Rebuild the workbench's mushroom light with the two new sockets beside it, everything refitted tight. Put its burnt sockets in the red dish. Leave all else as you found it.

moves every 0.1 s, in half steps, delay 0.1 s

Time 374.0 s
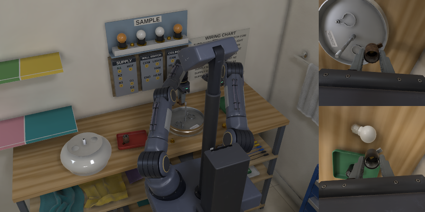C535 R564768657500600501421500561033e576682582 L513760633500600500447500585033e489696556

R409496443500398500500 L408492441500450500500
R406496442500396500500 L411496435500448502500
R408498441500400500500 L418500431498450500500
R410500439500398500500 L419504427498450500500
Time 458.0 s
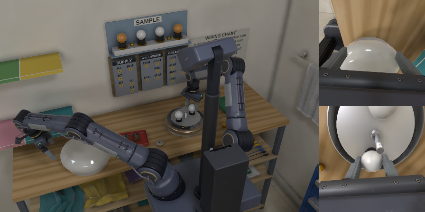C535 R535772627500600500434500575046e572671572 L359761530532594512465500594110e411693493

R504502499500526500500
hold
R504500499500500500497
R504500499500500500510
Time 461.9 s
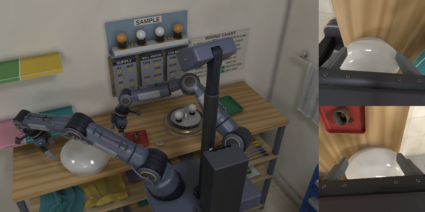C535 R430761556469594487535499406110e526693568 L359761530532594512465500594110e412692493

R504498501
hold
hold
R499518496 L506518499
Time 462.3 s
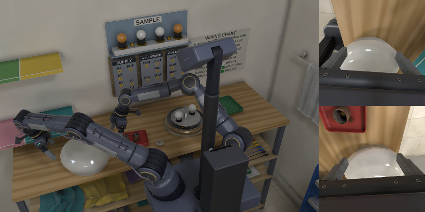C535 R430761556469594488536500407110e526693568 L359761530532594512465500594110e412693493

R495542495 L508540500
R493558496 L508558500
R491562496 L508564500
R490566494e479540505 L511566502
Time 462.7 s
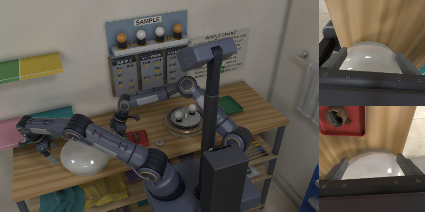C535 R428773556469594487536499407110e522698569 L360773530533594512465500594110e410695493

R486560493e476542502 L513560503
R482544492 L520542506
R479528489 L526526506
R481510490 L526510506
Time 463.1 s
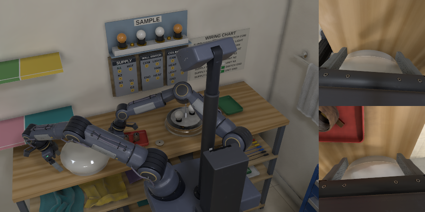C535 R423783554469594487536499407110e517705568 L363783531532594512465500594110e410696493

R484500492 L522500507
R486498493 L518496506
R488498495 L515498505
R488498493 L518498506
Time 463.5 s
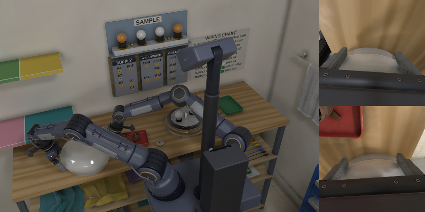C535 R421784553470594487536499407110e515707566 L366784532531594512464500593110e411694493

hold
hold
R492466494 L522468507
R499436494 L529438510
R516418498 L546422514
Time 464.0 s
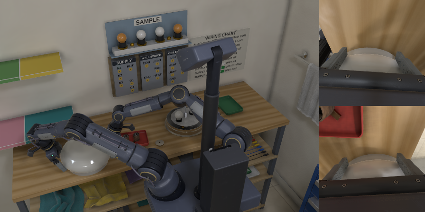C535 R421780553470595487536499407110e516704566 L366780532531594512464500593110e413690492

R536420504 L566424519
R552428510 L580434526
R559436515 L589444530
R563444516e566458526 L592452534
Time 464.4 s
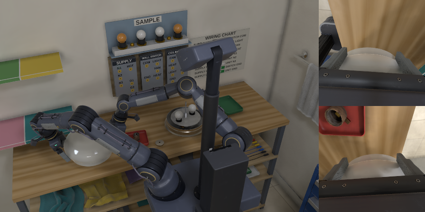C535 R432766556470595488536500407110e529692570 L377765535530594512464500593110e422678489

R566450517 L595456535
R569454521 L597458537
R569458523499502504500 L597462537
R570460525 L600464540
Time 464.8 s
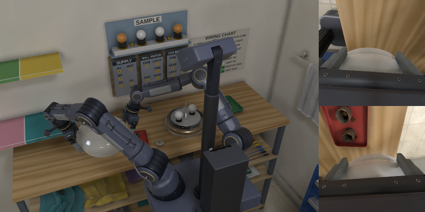C535 R449757562470594488536499407110e546683575 L393757541531594512464500593110e432669487

R570464527 L598466541
R570466527 L598470543
R570468529 L599472545
R569468531 L597472545
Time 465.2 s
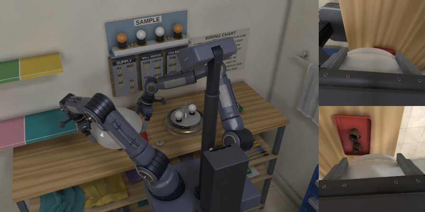C535 R466751570469594488536499407110e563678577 L410751549531594512464500593110e439664485

R569470533e572488500 L599472546
R567472533e569490498 L597474547
R570474535e568490492 L598476549
R570476535 L598478551
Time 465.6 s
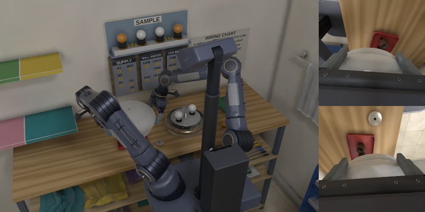C535 R483746579469594487536499407110e579675576 L427746558531594512464500593110e443661485

R568478537 L598478551
R566478538 L596480551
R567480540 L595482554
R565482540 L595482554
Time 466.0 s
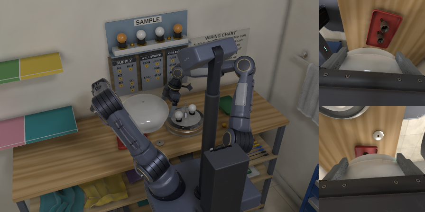C535 R500743589469594487536499407110e593673572 L444742568531594512464500593110e444661489

R565482540 L593482554
R563484543 L593484554
R564486545 L591486557
R562490545e533508492 L592490559
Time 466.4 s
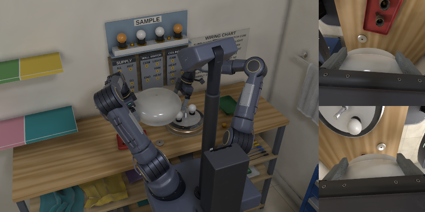C535 R516740600469594487536499407110e603673567 L461740579531594512464500593110e444662498

R562492547e530510497 L592492559
R560496545e525510500 L588494559
R560498547e521512503 L588496561
R557504548e518516508 L586502560
